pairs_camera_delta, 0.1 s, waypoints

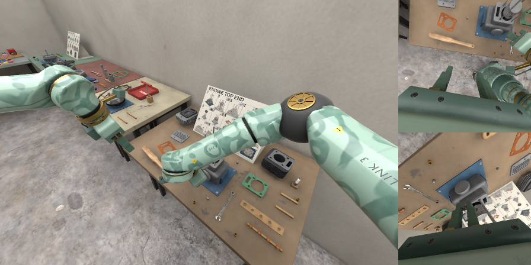R 1 145 569, 27 29 92, -58 -71 40, 12. L -238 33 475, 18 60 78, 72 46 -52, 55. Base. Head 0 41. Camera 640, 0 -75 -66

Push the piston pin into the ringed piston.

R: position x=-3 y=-14 z=+3 rotation rx=+7.9 ry=-1.5 rz=-6.5 grip=-12 | L: position x=+1 y=+1 z=-1 rotation rx=-0.6 ry=-0.2 rz=-0.6 grip=+1 | base forward=+0 left=+0 turn_left=+0.0 | head pan=-0.3 tilt=+0.0
